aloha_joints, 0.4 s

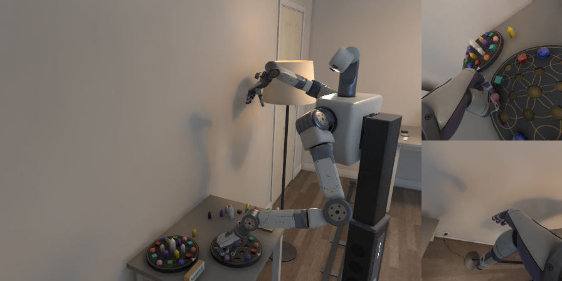R joints 98 23 -70 91 -116 97 -119, 605 -54 572, 0 0 -100, 100 0 0, 96, tips 15 -12 123, 21 106 124, 4 106 125, -13 107 122, -28 104 102. L joints -36 13 34 102 22 -41 12, 247 526 34, 0 0 -100, -79 -61 0, 12, tips 15 -28 124, 15 -64 126, 7 -45 64, -10 -42 57, -22 -41 52. Torso joints 847. Camera -529 1269 886, 72 -62 -30, -66 -75 -2
[-0.632, 0.235, 0.589, 1.787, 0.388, -0.724, 0.215, 0.12, 0.015, -0.028, 0.124, 0.015, -0.064, 0.126, 0.007, -0.045, 0.064, -0.010, -0.042, 0.057, -0.022, -0.041, 0.052, 1.714, 0.400, -1.222, 1.584, -2.033, 1.700, -2.069, 1.00, 0.015, -0.012, 0.123, 0.021, 0.106, 0.124, 0.004, 0.106, 0.125, -0.013, 0.107, 0.122, -0.028, 0.104, 0.102, 0.847]

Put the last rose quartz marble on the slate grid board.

[-0.632, 0.235, 0.589, 1.788, 0.388, -0.724, 0.215, 0.33, 0.015, -0.014, 0.124, 0.015, -0.079, 0.126, 0.007, -0.045, 0.070, -0.010, -0.040, 0.062, -0.021, -0.039, 0.057, 1.714, 0.400, -1.222, 1.584, -2.033, 1.700, -2.070, 1.00, 0.015, -0.012, 0.123, 0.021, 0.106, 0.124, 0.004, 0.106, 0.125, -0.013, 0.107, 0.122, -0.028, 0.104, 0.102, 0.847]
